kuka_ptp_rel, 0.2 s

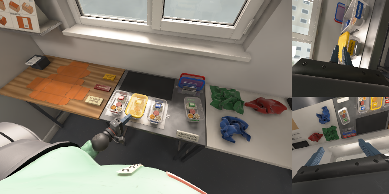R joints 124 49 -102 104 -65 98 -125, 710 -245 1459, 0 0 -100, 0 100 0, 110. L joints -39 33 -11 133 135 5 -25, 441 207 904, 90 -42 -10, -11 0 -99, 12. Torso joints 822. Head 15 53. Camera 129 18 1573, 58 16 -80, 26 -97 0

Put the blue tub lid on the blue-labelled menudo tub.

L: PTP_REL {A1 -0.56, A2 -0.27, A3 0.28, A4 0.18, A5 -0.27, A6 -0.32, A7 0.00}
